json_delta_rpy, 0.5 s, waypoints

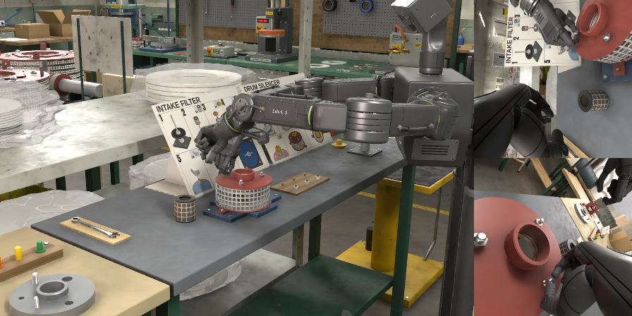R 606 53 88, 18 -7 -98, 29 96 -1, 3, tips 15 29 90, 15 51 90, 5 37 61, -9 34 54, -18 33 49. L 638 258 183, 52 25 -82, -42 91 0, 11, tips 15 -23 90, 15 -56 92, 6 -37 62, -8 -34 56, -18 -33 50. Base. Camera 388 1690 614, 11 -95 -28, -99 -12 1

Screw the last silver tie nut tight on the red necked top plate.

{"right": {"position": {"x": -2.6, "y": 0.5, "z": 0.3}, "rotation": {"roll": 0.6, "pitch": -0.2, "yaw": -36.5}, "grip": 0.00, "thumb": {"thumb_x": 0.6, "thumb_y": 2.5, "thumb_z": -1.0}, "index": {"index_x": 0.7, "index_y": -2.3, "index_z": -0.6}, "middle": {"middle_x": 0.0, "middle_y": 0.1, "middle_z": -1.5}, "ring": {"ring_x": 0.1, "ring_y": -0.3, "ring_z": -1.5}, "little": {"little_x": 0.7, "little_y": -0.2, "little_z": -0.5}}, "left": {"position": {"x": 0.0, "y": 0.4, "z": 0.1}, "thumb": {"thumb_x": 0.1, "thumb_y": -0.1, "thumb_z": 0.0}, "index": {"index_x": -0.8, "index_y": -0.7, "index_z": -0.1}, "middle": {"middle_x": 0.0, "middle_y": 0.0, "middle_z": 0.1}, "ring": {"ring_x": -0.1, "ring_y": 0.0, "ring_z": -0.6}, "little": {"little_x": 0.2, "little_y": 0.0, "little_z": 0.0}}, "base": {"forward": 0.1, "left": -0.1, "turn_left": 0.0}}
